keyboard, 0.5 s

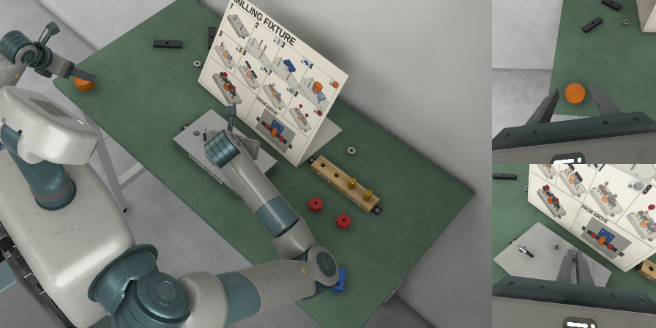R 10 1223 863, 17 76 62, 96 0 -26, 11. L -469 1213 1101, 31 83 47, 83 -1 -55, 77. Camera 2124, 1 84 54, 100 -2 0

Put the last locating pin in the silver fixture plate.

R> f1 z12
